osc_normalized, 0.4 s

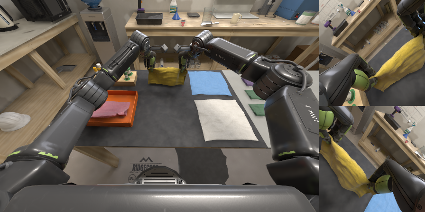R 678 -133 116, 1 2 -100, 97 26 1, 0, tips 13 37 125, 17 51 125, 3 50 126, -13 47 122, -28 49 109. L 688 43 113, 1 0 -100, -98 21 -1, 0, tips 16 -34 123, 22 -46 124, 5 -45 124, -12 -47 122, -28 -49 109. Base. Head 0 52. Camera 100 -1 494, 61 0 -79, 0 -100 0

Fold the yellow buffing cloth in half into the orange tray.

[-0.188, -0.002, 0.131, -0.011, 0.002, 0.039, 0.99, 0.000, 0.000, 0.000, 0.000, 0.000, 0.000, 0.000, 0.000, 0.000, 0.000, 0.000, 0.000, 0.000, 0.000, 0.000, -0.184, 0.005, 0.153, -0.003, -0.002, -0.002, 1.00, 0.000, 0.000, 0.000, 0.000, 0.000, 0.000, 0.000, 0.000, 0.000, 0.000, 0.000, 0.000, 0.000, 0.000, 0.000, 0.000, 0.000, 0.000, 0.000, 0.000]
